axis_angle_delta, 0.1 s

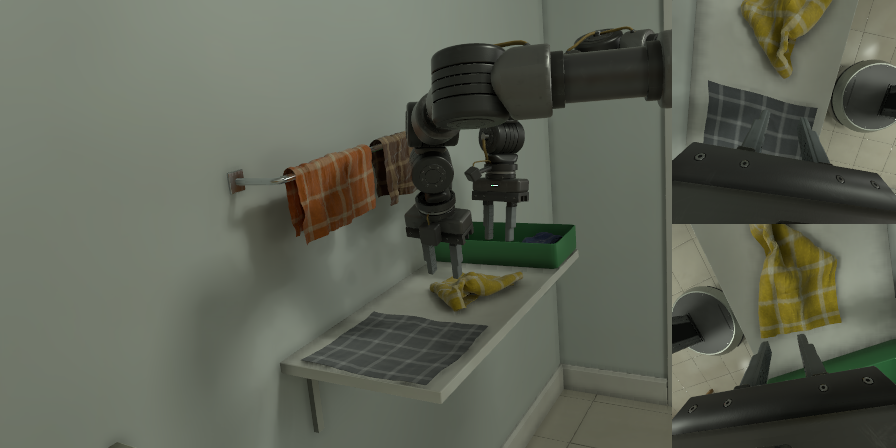R 613 -124 927, 3 16 -99, 99 -12 1, 38. L 611 146 937, 9 -26 -96, -100 0 -9, 39. Base. Camera 41 1253 1339, 57 -79 -23, -82 -56 -12

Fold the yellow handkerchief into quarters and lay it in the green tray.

right position: -0.3 -1.1 0.0; rotation: 0.74 0.35 -0.57 0.9
left position: 0.3 -0.1 -0.1; rotation: 0.39 0.92 0.11 0.4
base: 0.0 0.0 0.0
